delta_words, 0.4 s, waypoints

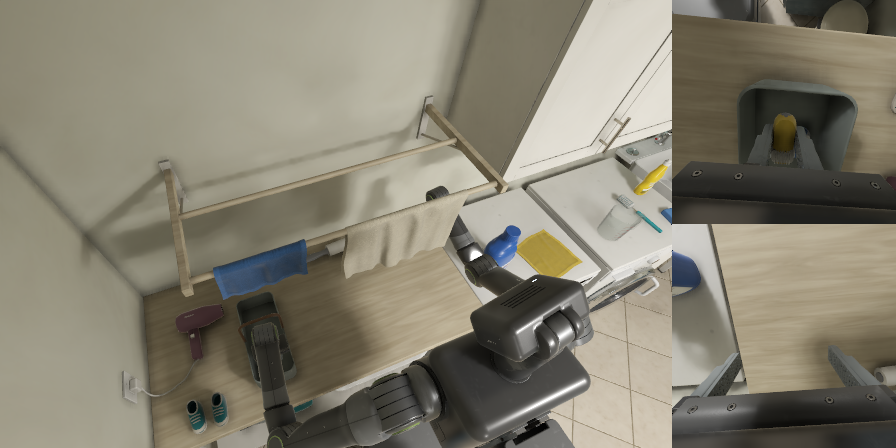R 359 1160 860, 0 100 0, -93 0 -37, 110. L -211 1261 396, 1 100 0, -93 1 -37, 27. Camera 1360, 0 79 61, 100 0 0

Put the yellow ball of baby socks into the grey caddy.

R right 1 away 1 L right 5 down 58 near 5 tipaway 0 close 3
